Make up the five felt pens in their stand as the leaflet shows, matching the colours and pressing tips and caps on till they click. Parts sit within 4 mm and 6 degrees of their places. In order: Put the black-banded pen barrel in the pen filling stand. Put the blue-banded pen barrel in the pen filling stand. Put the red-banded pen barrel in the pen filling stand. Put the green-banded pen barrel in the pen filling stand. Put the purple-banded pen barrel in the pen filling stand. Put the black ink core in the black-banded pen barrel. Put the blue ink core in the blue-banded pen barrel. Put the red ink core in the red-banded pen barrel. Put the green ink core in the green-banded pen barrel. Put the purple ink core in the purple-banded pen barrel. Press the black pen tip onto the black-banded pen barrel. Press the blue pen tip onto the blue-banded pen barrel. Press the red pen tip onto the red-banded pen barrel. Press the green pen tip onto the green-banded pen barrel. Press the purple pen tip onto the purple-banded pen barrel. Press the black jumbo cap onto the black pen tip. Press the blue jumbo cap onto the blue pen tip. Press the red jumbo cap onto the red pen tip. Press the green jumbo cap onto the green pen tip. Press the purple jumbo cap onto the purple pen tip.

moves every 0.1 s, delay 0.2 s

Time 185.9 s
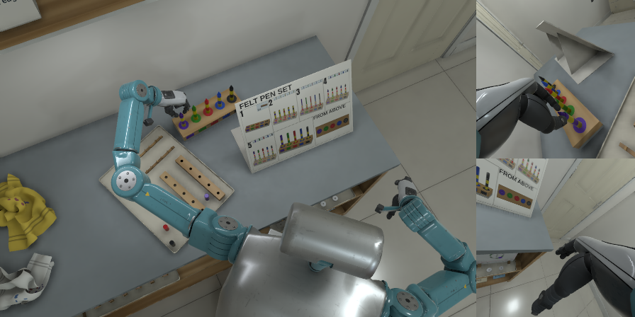C568 R625813344500600500539500592096t515488623i521606624m504606625e666804285 L449811419506600501411506456006t516468624i516438625m507456566e425774342

L498481459500519500500t500503500i500497500
L498488453500520500500
L499493451500520500500m500500501
L499497451499520499500
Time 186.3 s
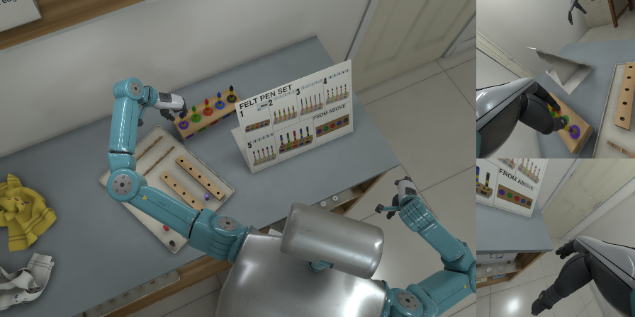C568 R625813344500600500539500592096t515488623i521606624m504606625e666804285 L449802408506600500403505476008t515470624i516437625m506457573e423769337

L498500451499520499500
L498502451500519500500
L498504451500519500500
L499505451499520499500
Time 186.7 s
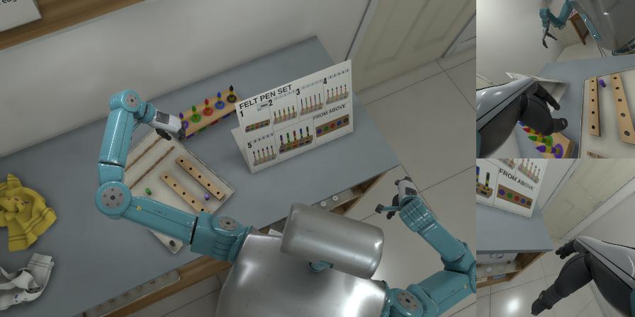C568 R625813344500600500539500592096t515488623i521606624m504606625e666804285 L448800385505600499401505509011t515472624i516435625m506457574e419757319

L499507451499520499500
L498509451499520500500
L498510451499520500500
L499511452500520500500
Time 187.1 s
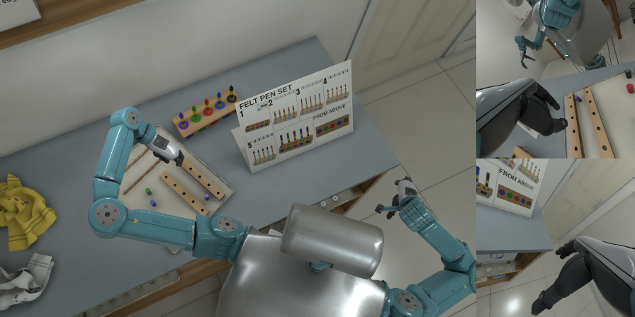C568 R625813344500600500539500592096t515488623i521606624m504606625e666804285 L448802366505600498406506533011t515472624i516435625m506457574e418753310

L499513453500519500500
L498514453499519500500
L498516454499520500500
L499518455499520500500
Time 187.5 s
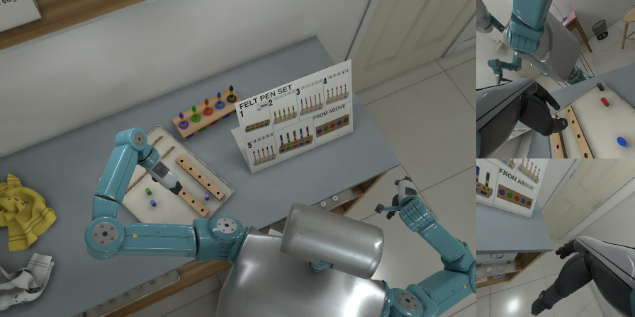C568 R625813344500600500539500592096t515488623i521606624m504606625e666804285 L447807343504600497421505561011t515472624i516435625m506457574e419751293

L499520455500520500500
L499524457500519500500
L499527461500519500500
L499529470499518500500
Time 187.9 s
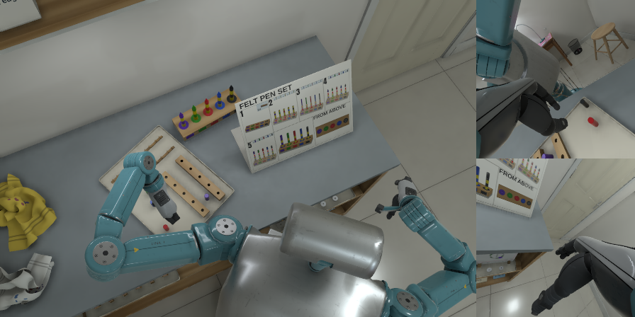C568 R625813344500600500539500592096t515488623i521606624m504606625e666804285 L447814326503600496440505579011t515472624i516435625m506457574e421751284

L499528479499515500500
L500521488500510500500
L500513495500506500500
L500506499
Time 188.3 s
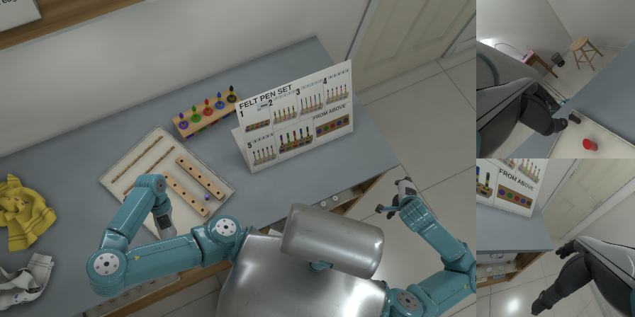C568 R625813344500600500539500592096t515488623i521606624m504606625e666804285 L446826313502600495462505592011t515472624i516435625m506457574e423752278

L500503500
hold
hold
hold
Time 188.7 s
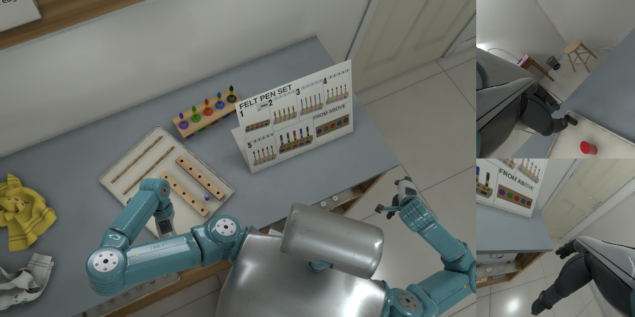C568 R625813344500600500539500592096t515488623i521606624m504606625e666804285 L446830312502600495467505594011t515472624i516435625m506457574e422753279

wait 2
L500508501500500501500
L500515501
L499517500e496508505
L499514500
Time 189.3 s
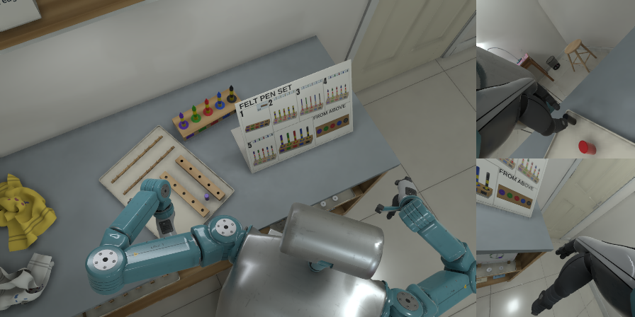C568 R625813344500600500539500592096t515488623i521606624m504606625e666804285 L446832312501600495467505594011t515472624i516435625m506457574e422753280

L500509500
L500505500
hold
hold
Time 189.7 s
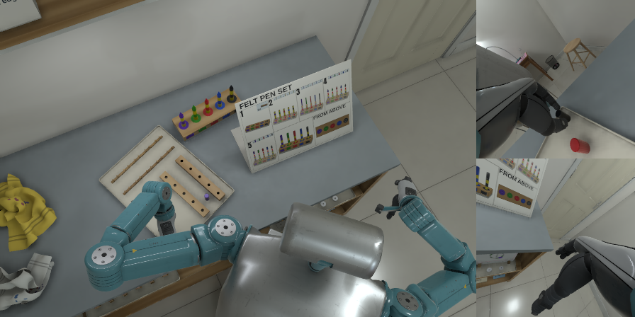C568 R625813344500600500539500592096t515488623i521606624m504606625e666804285 L446837312501600495467505594011t515472624i516435625m506457574e421756282

Lt500498500i500502500
Lt500495500i500504500
hold
Lt500496500i500504500
Lt500497500i500504500
Lt500497500i500504500
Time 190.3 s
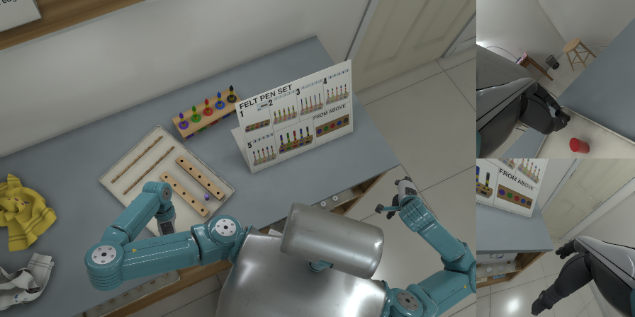C568 R625813344500600500539500592096t515488623i521606624m504606625e666804285 L446837312501600495467505594006t515469624i516438625m506457574e420756282

Lt500498499i500503499
Lt500491497i501509497m500500498
Lt501484494i502515494m500500497
Lt502483494i503516494m500500497
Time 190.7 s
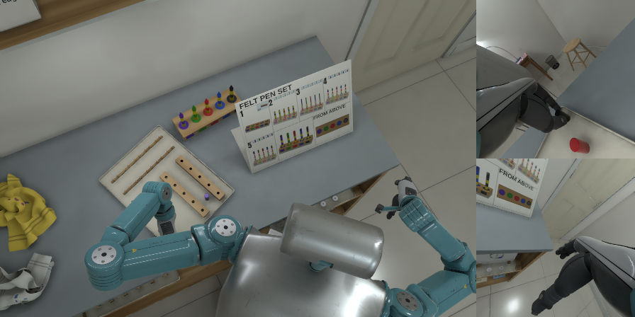C568 R625813344500600500539500592096t515488623i521606624m504606625e666804285 L446837312501600495467505594004t515467624i516440626m506457574e420756282

Lt502483494i503516494m500500497
L501494501500499500500m500500497
L502487504500497500500m500500497
L505481514500493500500m500500497
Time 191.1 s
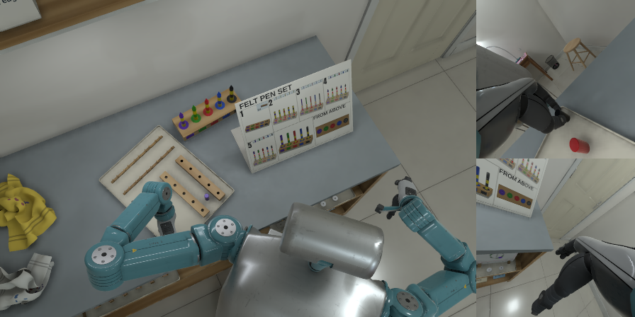C568 R625813344500600500539500592096t515488623i521606624m504606625e666804285 L446837312501600495467505594002t515466623i516441625m506457571e420756282

L509478527500489500500
L513478538500485500500m500500497
L516479545500483500500e491510529
L517481549500482499500m500500497
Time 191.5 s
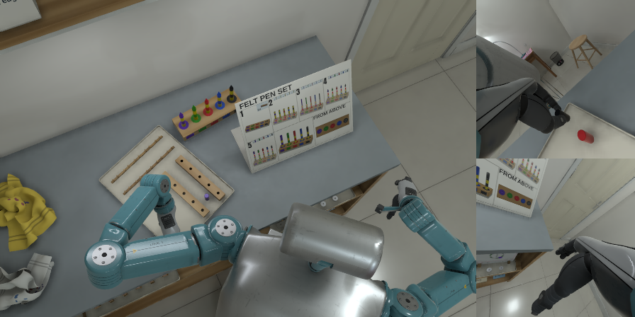C568 R625813343500600500539500592096t515488623i521606624m504606625e666804285 L448830318501600496458505590002t515466623i516441625m506456567e420755284

L517482550501482499500
L518483550501482499500
L518484550500482500500m500499498
L518485551500481500500
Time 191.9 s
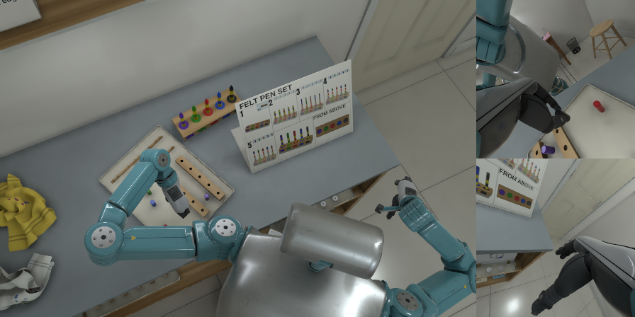C568 R625813344500600500539500592096t515488623i521606624m504606625e666804285 L455821338503600496436505577002t515466623i516441625m506456564e417759298

L518486551501481499500
L518486551501482499500
L517486551500482500500
L518487551500482500500
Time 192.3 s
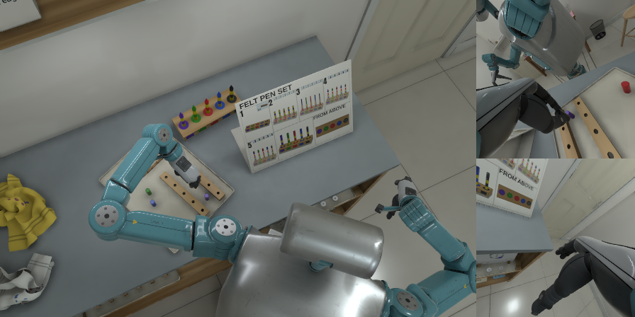C568 R625813344500600500539500592096t515488623i521606624m504606625e666804285 L463815359504600497418505557002t515466623i516441625m506455563e417762314

L518488551501482500500
L518488551501482500500
L518488551501482500500
L518489552501482500500
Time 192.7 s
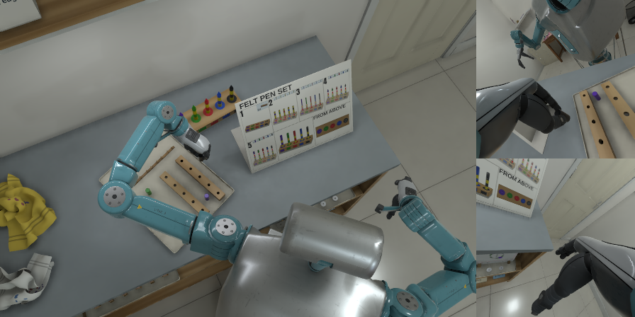C568 R625813344500600500539500592096t515488623i521606624m504606625e666804285 L470809381505600498406505534002t515466623i516441625m506455563e420768329

L518490552501481500500
L518491552501481500500e522508533
L518491552501482501500
L518491552502482501500
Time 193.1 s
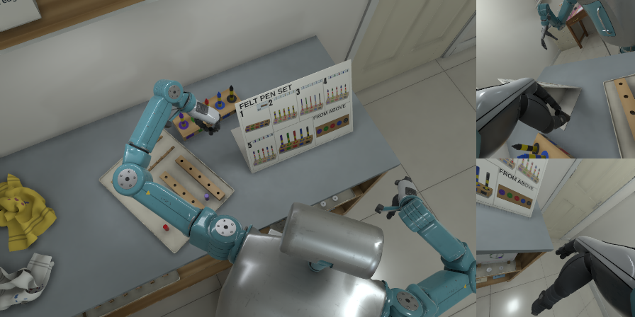C568 R625813344500600500539500592096t515488623i521606624m504606625e666804285 L478804403506600499400506508002t515466623i516441625m506455563e427774345

L518493552502482500500t503484495
L517494552501482500500
L517496552501482501500
L516500547501483501500
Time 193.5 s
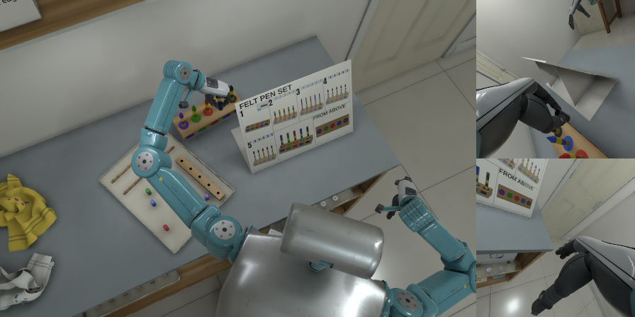C568 R625813344500600500539500592096t515488623i521606624m504606625e666804285 L486800425506600501402506482002t515466623i516441625m506455563e439776359

L514504540501486501500
L508506526502490501500
L503507513502494501500
L500506505
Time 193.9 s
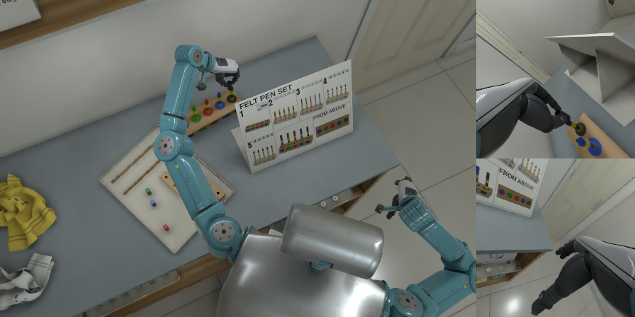C568 R625813344500600500539500592096t515488623i521606624m504606625e666804285 L492800444506600501409506459002t516466624i516441625m506455563e455774370

L500504502
hold
hold
hold
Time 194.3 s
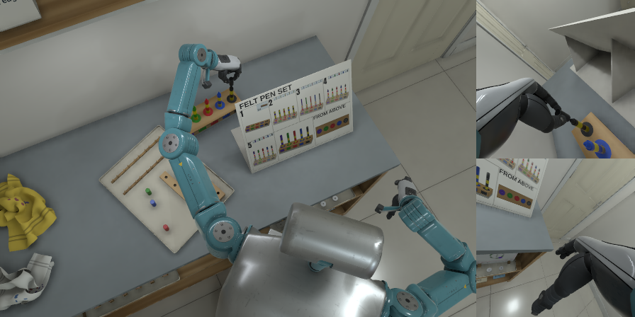C568 R625813344500600500539500592096t515488623i521606624m504606625e666804285 L493802448506600503411506454002t516466624i516441625m506455563e457775371

hold
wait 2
L498500499501500499500
L498501499501500498500e494501496
L499504499e495500497
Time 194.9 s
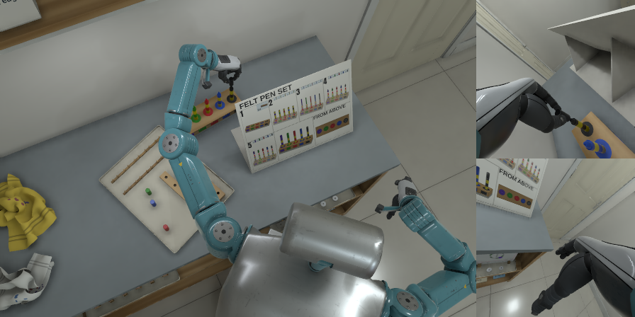C568 R625813344500600500539500592096t515488623i521606624m504606625e666804285 L493802448505600503411506455002t516465624i516441625m506455563e456775371

L500505500
L501506500
L500506500
L500506500
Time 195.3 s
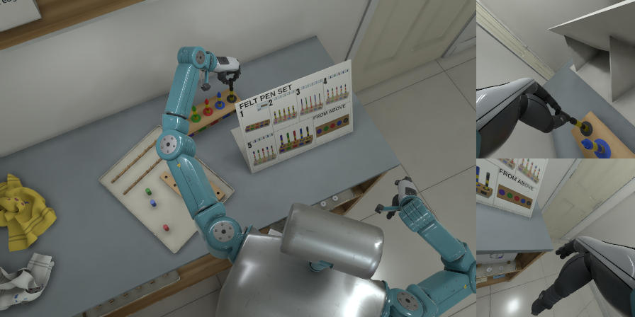C568 R625813344500600500539500592096t515488623i521606624m504606625e666804285 L493804448507600504411508455002t516466624i516441625m506455563e455775370

L500506500
L500506500
L500506500
L500506500
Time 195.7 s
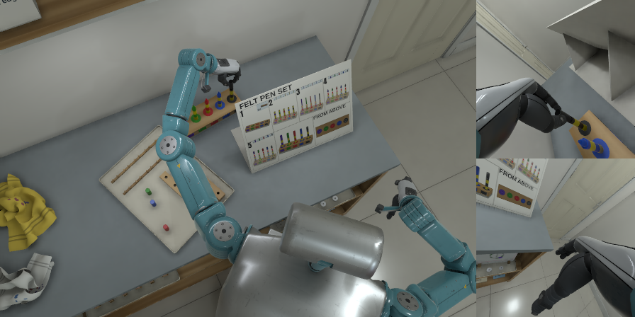C568 R625813344500600500539500592096t515488623i521606624m504606625e666804285 L493806448507600504411508455002t516466624i516441625m506455563e454776370

L500506500
L500505500
L500507500
hold
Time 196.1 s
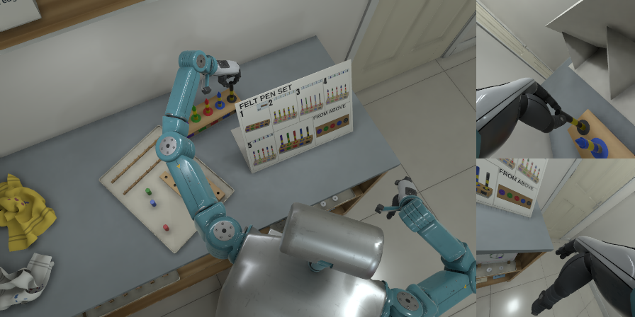C568 R625813343500600500539500592096t515488623i521606624m504606625e666804285 L493808448507600504411508455002t516465624i516441625m506455563e454777370

L499507500
hold
hold
L499504501t503486495i502515494
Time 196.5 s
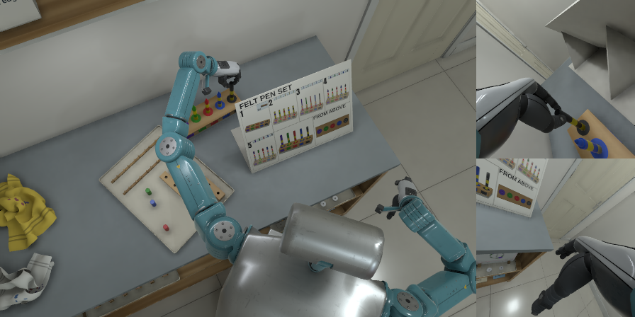C568 R625813343500600500539500592096t515488623i521606624m504606625e666804284 L493809448508600505411509455002t516465624i516441625m506455563e454778370

L499503501t501493498i501507498
L500502501t500501500i500499500
L500500500
Lt500502500i500499500
Lt500502500i500498500
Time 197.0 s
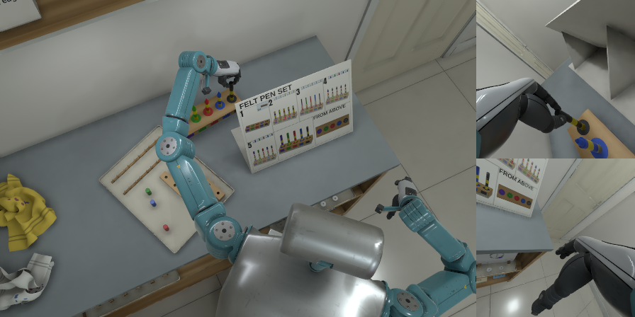C568 R625813343500600500539500592096t515488623i521606624m504606625e666804285 L493809448507600504411508455003t516466624i516440625m506455563e454778370

Lt500503500i500497500
L500499500t500503500i500497500
L500493500m500500502
L498487498t500502500i499498500m500502507
L492482488500502500500m500502508
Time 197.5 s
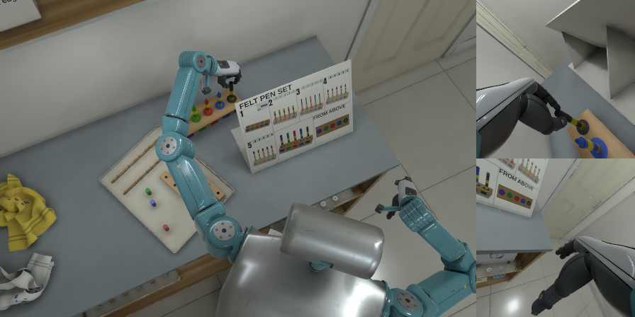C568 R625813344500600500539500592096t515488623i521606624m504606625e666804285 L493809448507600504411508455009t515470624i516436625m506455562e454778370

L484481476500503500500m500501504
L476487464500504500500t500501501m500500502
L471494457499505500500m500500502
L469500454499505500500
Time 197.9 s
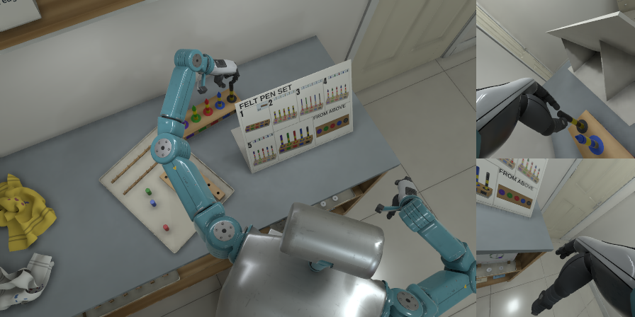C568 R625813344499600500539500592096t515488623i521606624m504606625e666804285 L490802443507600504410508457010t515471624i515434625m506457569e449776367

L469503453499505500500m500500502
L469506452499506500500m500500502
L470507453499506500500m500500502
L470509454499505500500
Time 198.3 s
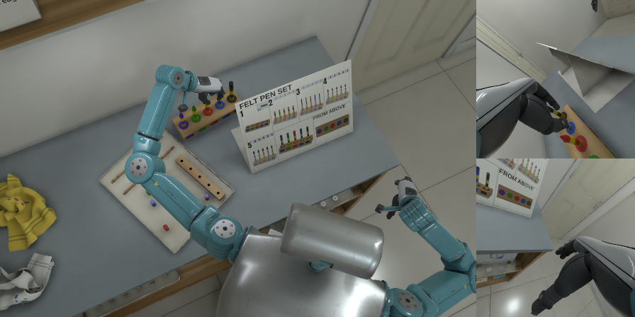C568 R625813344499600500539500592096t515488623i521606624m504606625e666804285 L477801424507600504408508463011t515472625i515434625m506458571e432775351

L469510454499505500500m500499502e479483454
L469511454499505500500
L470512454499505500500
L470514454499505501500
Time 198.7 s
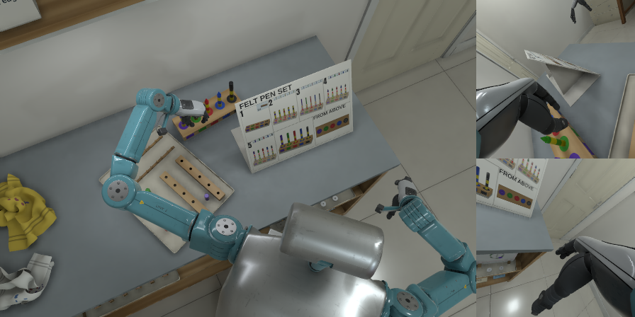C568 R625813344499600500539500592096t515488623i521606624m504606625e666804284 L463805401506600503405507471011t515472625i515434625m507457573e419767325

L470514455499505500500
L470514455499505500500
L470515455499506500500
L470517455499506501500
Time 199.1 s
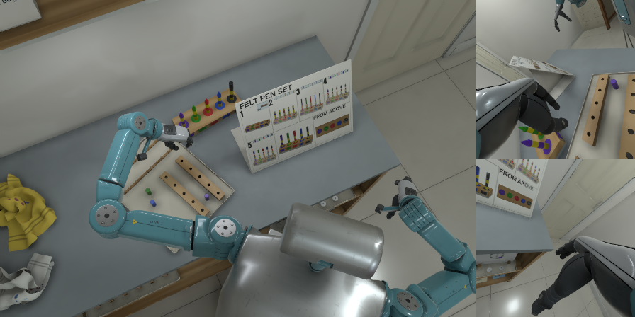C568 R625813344499600500539500592096t515488623i521606624m504606625e666804284 L450811382506600503403506477012t515472625i515434625m507457574e416762306

L471518456499505501500
L471519457499505500500
L472521458499505500500
L475522463499504501500
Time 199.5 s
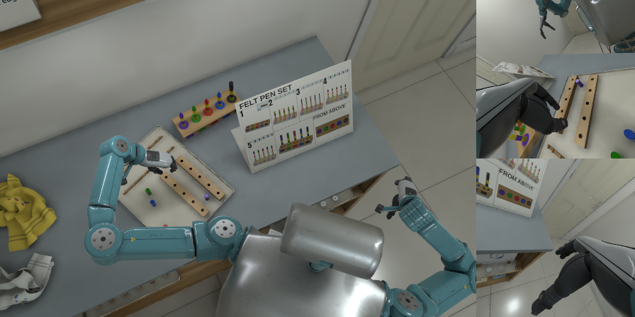C568 R625813344499600500539500592096t515488623i521606624m504606625e666804284 L439817365505600502401505484012t515472625i515434625m507457574e417761294

L480522470499504501500
L488518481
L494512491
L498506498499501501500
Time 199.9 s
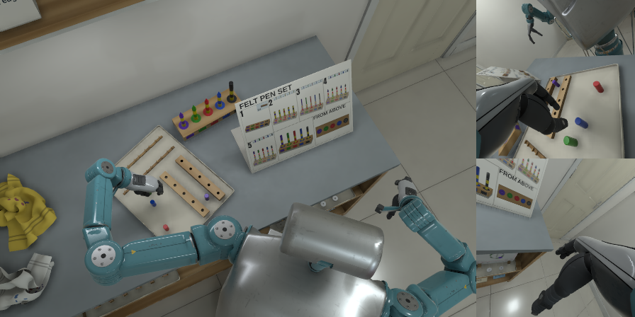C568 R625813344499600500539500592096t515488623i521606624m504606625e666804284 L428827348505600501401505491012t515472625i515434625m507457574e419763284

L499503500
L500502500
hold
hold
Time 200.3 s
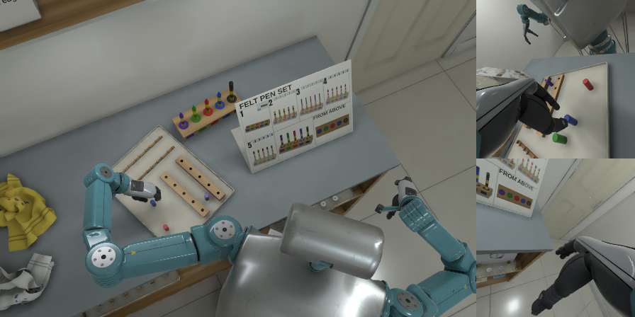C568 R625813344500600500539500592096t515488623i521606624m504606625e666804284 L427830346505600500400505492012t515472625i515434625m507457574e419763284

hold
hold
L500507500
L500515500
L500517501
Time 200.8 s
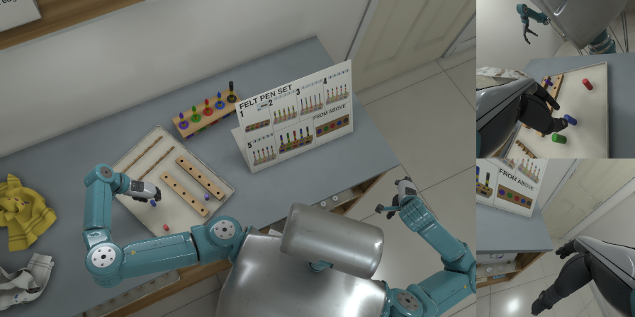C568 R625813344500600500539500592096t515488623i521606624m504606625e666804284 L427830346504600500400504492012t515472625i515434625m507457574e419763284

L500514500
L500509500
L500505500
hold
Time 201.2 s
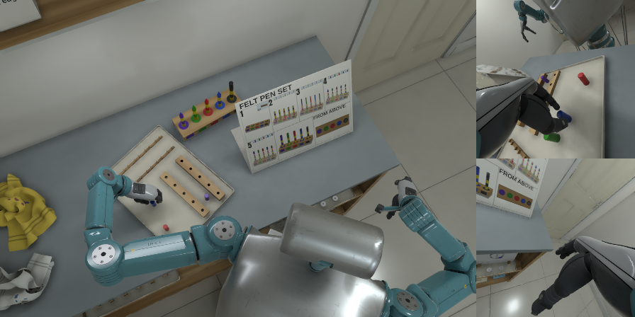C568 R625813344500600500539500592096t515488623i521606624m504606625e666804284 L427837346504600500400504492012t515472625i515434625m507457574e418765285

L500501500
Lt500496500i500503500
Lt500494500i500505500
Lt500494500
Lt500494500i501505500
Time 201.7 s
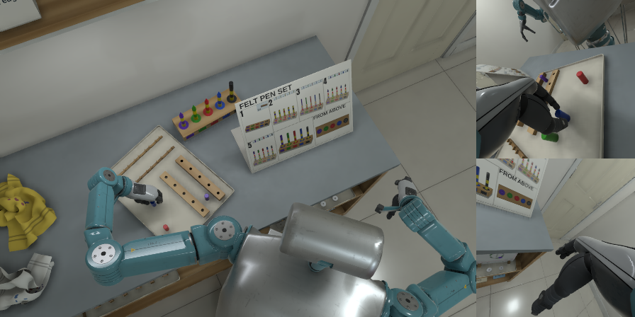C568 R625813344500600500539500592096t515488623i521606624m504606625e666804284 L427838346504600500400504492011t515472625i515434625m507457574e418766286

Li501505500
Lt500493498i501506498m500500499
Lt501487495i502513495m500500497
Lt502481492i503518492
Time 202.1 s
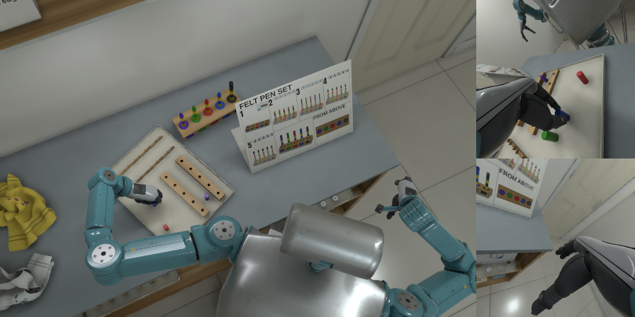C568 R625813344500600500539500592096t515488623i521606624m504606625e666804284 L427837346504600500400504492004t515466625i516438626m507457574e418766286

L500499500i503517494m500500497
L500493501t502481493m500500497
L502486503500499500500i502517494m500500497
L508480512t502482494m500500497
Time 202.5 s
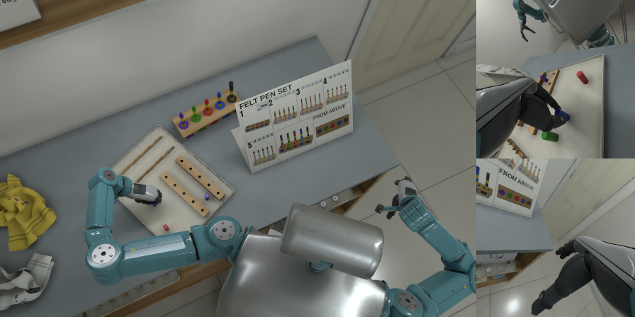C568 R625813344500600500539500592096t515488623i521606624m504606625e666804284 L427837346504600500400504492002t515465624i517440625m507457571e418765285

L515475523500499500500
L520474534500498500500m500500497
L524475541
L526476544500498499500
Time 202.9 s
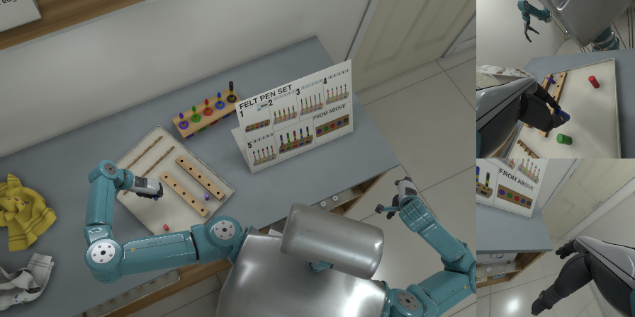C568 R625813344500600500539500592096t515488623i521606624m504606625e666804284 L430829352504600500400504491002t516465624i516440625m507457568e418763287

L527478545i503518493m500500497
L527479545501498500500
L527480545501498500500
L527481545501498500500m500499499
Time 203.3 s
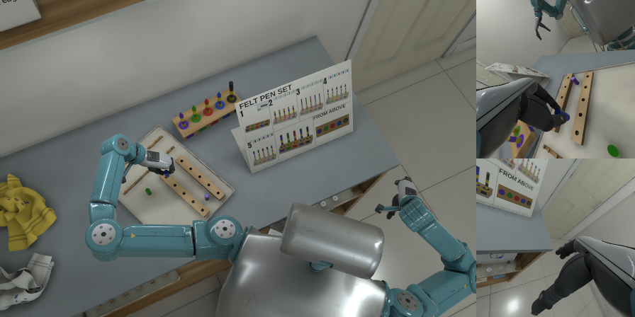C568 R625813344500600500539500592096t515488623i521606624m504606625e666804285 L441819370505600500401505488001t516464624i516439625m507456565e416763301

L527483546500498500500
L528483546500498500500
L528484546501498500500
L528485546501498500500
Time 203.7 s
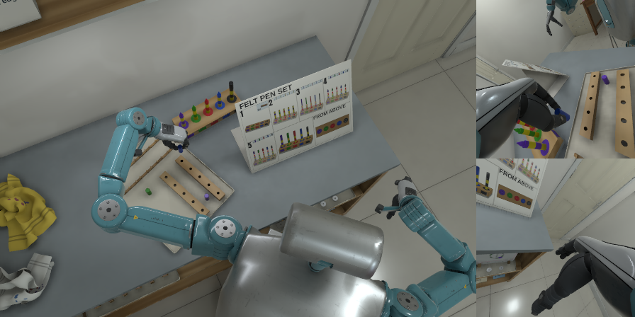C568 R625813344500600500539500592096t515488623i521606624m504606625e666804285 L454810392504600500401504485002t516464624i516440625m507456563e418767325

L528486547501498500500
L528487548501498500500
L528487547501498500500
L528489547e540501546
